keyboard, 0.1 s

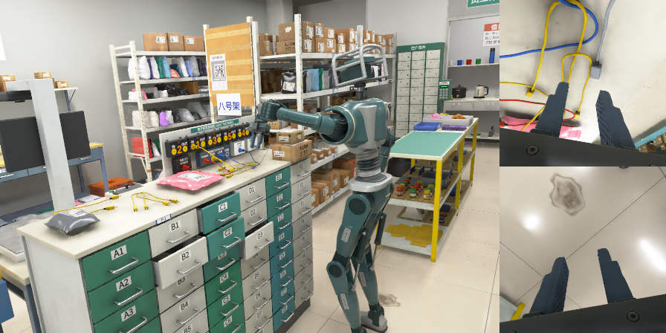R 734 931 2203, 1 100 0, -91 1 -41, 34. L 6 362 1907, -28 88 -37, 79 -1 -61, 32. Base. Camera 1515, -1 24 97, 100 6 0

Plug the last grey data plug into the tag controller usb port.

L> f11 s12 q3
